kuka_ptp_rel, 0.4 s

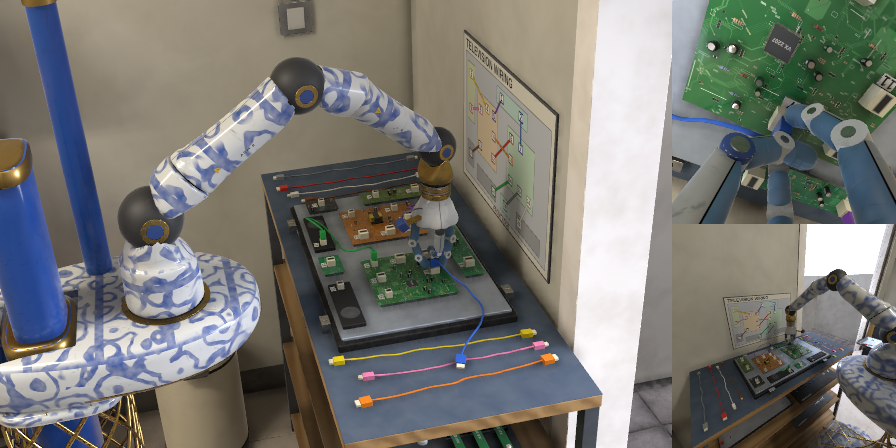R joints -5 50 7 81 -7 52 -74, 590 87 59, -4 -1 -100, 4 100 -1, 15, tips 0 18 123, 14 2 148, -15 2 149. Torso joints 589. Base. Camera 119 -1454 1053, 15 86 -49, 98 -21 -6

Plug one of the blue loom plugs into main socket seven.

PTP_REL {A1 0.03, A2 -0.45, A3 0.06, A4 0.08, A5 0.03, A6 0.34, A7 -0.01}
GRIP(0.6)
SET_thumb({thumb_x 0.0, thumb_y 1.1, thumb_z -4.3})
